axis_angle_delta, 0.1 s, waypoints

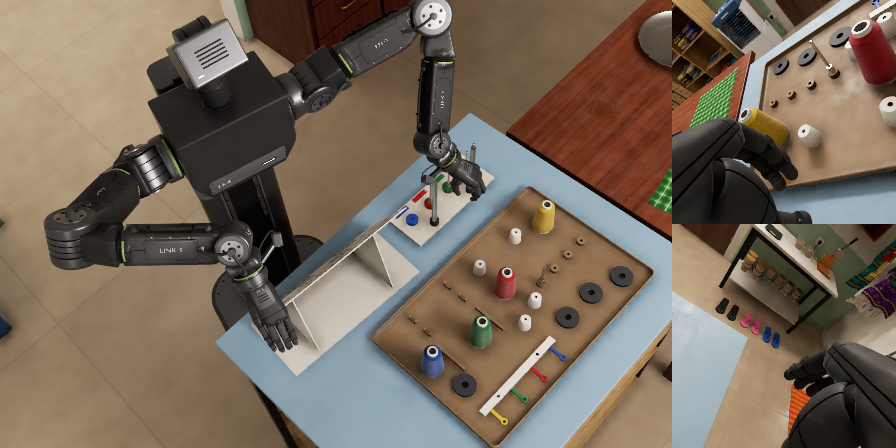R 535 -117 439, 0 0 -100, 100 0 0, 81, tips 13 -10 103, 18 89 104, 3 90 105, -11 90 102, -24 88 86. L 332 470 147, -6 0 -100, -73 -68 4, 25, tips 13 -21 105, 20 -58 105, 5 -59 106, -9 -34 55, -18 -32 49. Base. Camera 1193 -208 1763, -50 19 -84, 49 86 -11

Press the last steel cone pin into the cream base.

right position: 0.0 0.0 0.0; rotation: 0.82 -0.57 0.05 0.1
left position: 12.4 5.8 2.0; rotation: 0.05 -0.19 0.98 10.0; gripper: 2.5; thumb: 0.0 0.1 0.0; ring: 0.0 0.0 0.0; little: 0.1 0.0 -0.1
base: 0.0 -0.1 0.0
